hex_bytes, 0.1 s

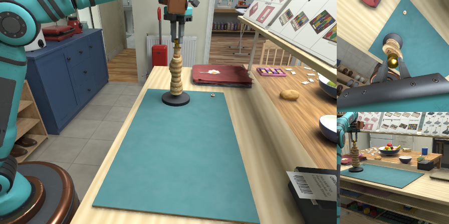R 36 175 861, 0 100 0, 71 0 -70, 27. Camera 461, 0 52 86, 100 0 0

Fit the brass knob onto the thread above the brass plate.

8017FD7FA800800800D87
